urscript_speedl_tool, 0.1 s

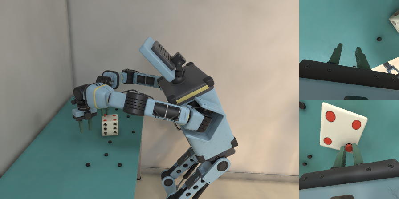R -248 668 1333, 0 100 0, -76 0 -64, 19. L -303 643 1088, 1 100 0, 78 -1 62, 36. Base. Camera 786, 2 39 92, 100 -5 0

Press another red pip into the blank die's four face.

speedl(in_tool([-0.002, 0.004, 0.012, 0.04, 0.01, 0.68]), a=5) # right
rq_move(232) # right
speedl(in_tool([0.000, 0.000, 0.000, 0.00, 0.00, 0.00]), a=5) # left
rq_move(171) # left
set_base([0.000, 0.000, 0.00])
